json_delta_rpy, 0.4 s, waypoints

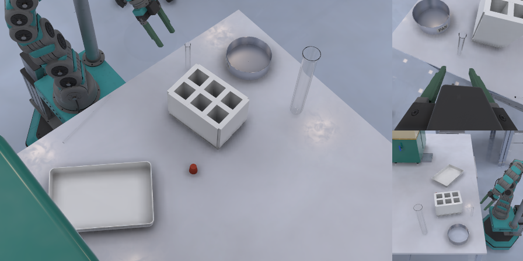R 320 242 864, 53 18 -83, 32 -95 0, 58. Camera 1335 -492 2391, -38 33 -86, 64 77 1

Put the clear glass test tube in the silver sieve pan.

{"arm": {"position": {"x": 27.0, "y": -1.7, "z": 42.1}, "rotation": {"roll": 3.7, "pitch": -10.2, "yaw": 5.5}, "grip": 0.58}}
